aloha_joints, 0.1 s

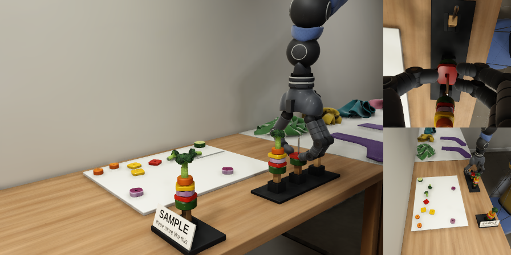R joints 123 44 -123 140 -67 7 20, 518 -216 76, 2 -1 -100, -94 33 -2, 27, tips 0 -26 158, 15 24 159, -15 24 159. Torso joints 627. Camera 291 642 349, 52 -82 -21, -85 -53 -4
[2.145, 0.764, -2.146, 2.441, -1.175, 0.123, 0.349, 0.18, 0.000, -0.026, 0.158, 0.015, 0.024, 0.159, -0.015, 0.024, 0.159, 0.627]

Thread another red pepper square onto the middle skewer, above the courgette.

[2.144, 0.765, -2.146, 2.440, -1.175, 0.122, 0.348, 0.19, 0.000, -0.028, 0.158, 0.015, 0.026, 0.159, -0.015, 0.026, 0.159, 0.627]
